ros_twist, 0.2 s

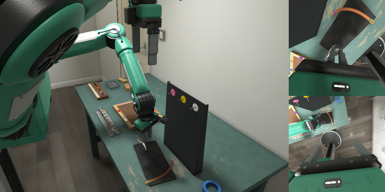R 434 -254 589, 0 0 -100, 0 -100 0, 110. L 532 -49 125, 11 7 -99, -90 -42 -13, 12. Camera 254 -740 730, 31 83 -46, 94 -35 0

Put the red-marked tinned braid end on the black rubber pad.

right_twist: {linear: {x: 0.000, y: 0.001, z: 0.000}, angular: {x: 0.00, y: 0.00, z: 0.00}}
right_gripper: {position: 0.110}
left_twist: {linear: {x: 0.020, y: -0.161, z: -0.172}, angular: {x: 0.34, y: 0.25, z: 0.04}}
left_gripper: {position: 0.000}
